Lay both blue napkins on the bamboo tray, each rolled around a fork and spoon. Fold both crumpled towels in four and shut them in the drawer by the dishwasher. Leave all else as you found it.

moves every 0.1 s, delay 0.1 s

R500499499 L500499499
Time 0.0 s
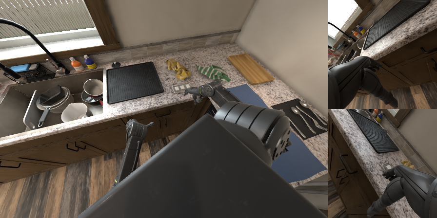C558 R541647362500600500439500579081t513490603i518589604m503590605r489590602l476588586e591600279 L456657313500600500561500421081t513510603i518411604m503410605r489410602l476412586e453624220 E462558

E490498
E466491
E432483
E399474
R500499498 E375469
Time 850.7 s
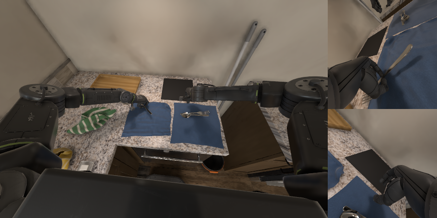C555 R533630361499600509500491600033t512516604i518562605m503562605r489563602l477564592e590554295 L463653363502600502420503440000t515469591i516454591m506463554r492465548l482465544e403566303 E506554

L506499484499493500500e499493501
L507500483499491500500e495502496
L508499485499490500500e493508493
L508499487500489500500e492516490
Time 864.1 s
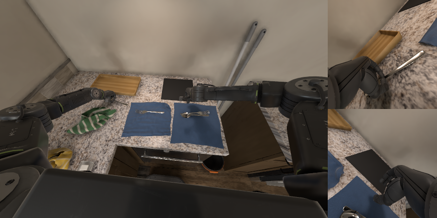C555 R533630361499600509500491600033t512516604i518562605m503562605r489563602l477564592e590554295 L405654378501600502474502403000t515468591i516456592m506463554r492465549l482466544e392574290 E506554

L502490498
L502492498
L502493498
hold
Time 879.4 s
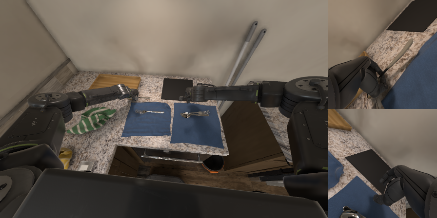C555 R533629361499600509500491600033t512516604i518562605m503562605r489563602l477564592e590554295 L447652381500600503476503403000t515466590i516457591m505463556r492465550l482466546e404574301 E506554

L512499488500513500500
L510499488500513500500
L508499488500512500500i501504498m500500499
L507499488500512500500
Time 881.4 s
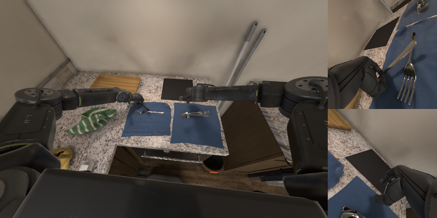C555 R533630361499600509500491600033t512516604i518562605m503562605r489563602l477564592e590554295 L455652368502600503432504427000t514466590i516457592m506462554r491465548l482465544e401568301 E506554

hold
L501499496500502500500
L502499493500505501500
L502499490499508501500
L502498487499510501500
L502498486500510500500
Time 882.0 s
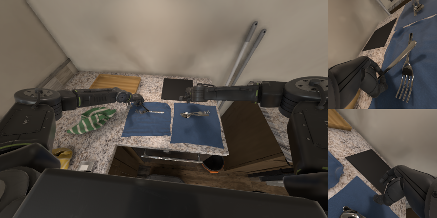C555 R533630361499600509500491600033t512516604i518562605m503562605r489563602l477564592e590554295 L455653367502600502428503430000t514466590i516457592m506462554r491465548l482465544e400568300 E506554

L503498485500510500500
L504498485500510499500
L503499484500509500500
L503499484500508500500
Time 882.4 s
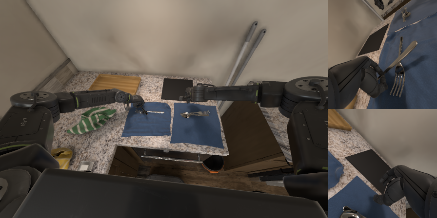C555 R533630361499600509500491600033t512516604i518562605m503562605r489563602l477564592e590554295 L456652363502600502421503439000t514466590i516457592m506462554r491465548l482465544e398570298 E506554

L504499485500507500500
L504499485499506500500
L504499485499505500500
L504499484500505500500
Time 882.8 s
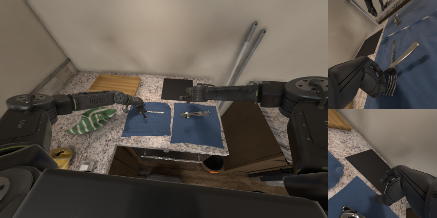C555 R533630361499600509500491600033t512516604i518562605m503562605r489563602l477564592e590554295 L457652358502600502416503446000t514466590i516457592m506462554r491465548l482465544e396570296 E506554

L505499484500504500500
L505499484500504500500
L505499485500503500500e498495500
L504499485500503500500e498495500
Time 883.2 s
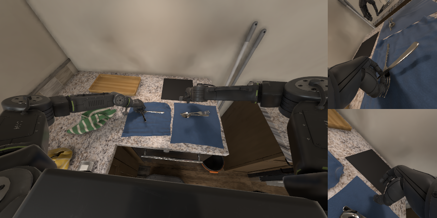C555 R533630361499600509500491600033t512516604i518562605m503562605r489563602l477564592e590554295 L458652353502600501413503450000t514466590i516457592m506462554r491465548l482465544e394570295 E506554

L504499485500503500500e498495500
L504499485e497498498
L505499484499502500500
L504499485
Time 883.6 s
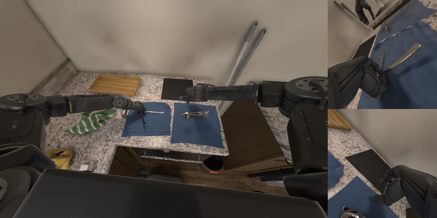C555 R533629361499600509500491600033t512516604i518562605m503562605r489563602l477564592e590554295 L459652349502600501412503453000t514466590i516457592m506462554r491465548l482465544e393568295 E506554

L504499487500501500500
L503499489500501500500
L502499492
hold
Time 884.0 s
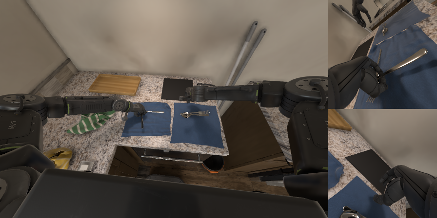C555 R533629361499600509500491600033t512516604i518562605m503562605r489563602l477564592e590554295 L460652345502600501411502454000t514466590i516457592m506462554r491465548l482465544e392567294 E506554

hold
hold
hold
hold
L502500498500498500500
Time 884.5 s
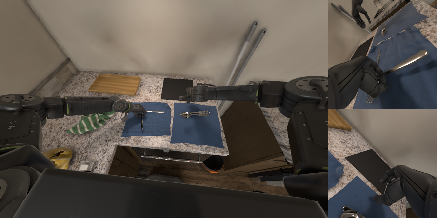C555 R533629361499600509500491600033t512516604i518562605m503562605r489563602l477564592e590554295 L460652344502600501411502455000t514466590i516457592m506462554r491465548l482465544e392567294 E506554

L504500499501495500500
L506500499501492500500
L507499500501490500500
L508499500500488500500
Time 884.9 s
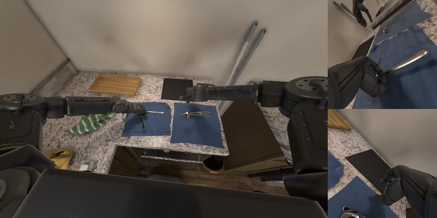C555 R533629361499600509500491600033t512516604i518562605m503562605r489563602l477564592e590554295 L462652344502600501413503450000t514466590i516457592m506462554r491465548l482465544e392567294 E506554

L508499500500488500500
L507500500501487500500
L506500501501487500500
L506499502501487499500
